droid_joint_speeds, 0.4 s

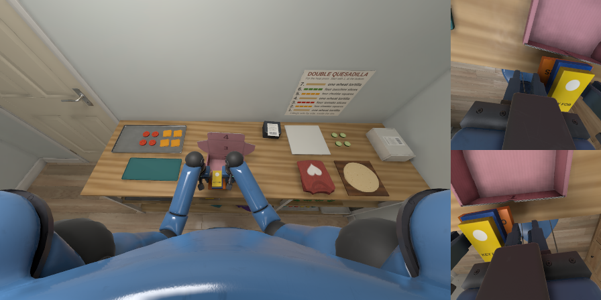R joints -28 3 103 4 -105 29, 409 -25 131, 0 7 -100, 0 -100 -7, 24. L joints -15 -2 109 4 -106 16, 409 114 132, 0 -6 -100, 0 -100 6, 24. Torso joints 797. Base. Head 0 57. Camera 100 -1 909, 54 0 -84, 0 -100 0

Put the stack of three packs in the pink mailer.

[0.00, 0.00, 0.01, 0.00, 0.00, 0.00, 0.72, 0.00, 0.00, 0.00, 0.00, 0.00, 0.00, 0.72, 0.000, -0.010, -0.034, -0.027, 0.00, 0.00]
